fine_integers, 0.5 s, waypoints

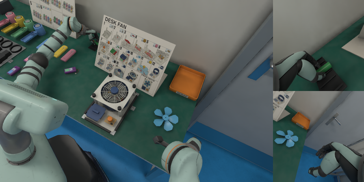R 532 -294 181, 0 0 -100, 100 -10 0, 40, tips 13 13 105, 18 65 106, 3 66 105. L 655 558 19, 8 -31 -95, -96 -27 0, 6, tips 13 -27 104, 13 -52 105, 5 -38 53. Base. Camera 305 -265 738, 37 40 -84, 78 -63 4
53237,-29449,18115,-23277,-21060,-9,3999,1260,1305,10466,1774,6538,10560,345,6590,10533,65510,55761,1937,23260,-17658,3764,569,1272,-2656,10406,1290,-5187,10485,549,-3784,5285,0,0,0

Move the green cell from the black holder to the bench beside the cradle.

53248,-29430,18099,-23272,-21058,-3,4037,1275,1281,10467,1771,6556,10562,347,6634,10535,65602,55710,3721,23315,-17717,3750,0,1378,-4155,9915,1507,-3729,9919,547,-3788,5280,1,24,-1
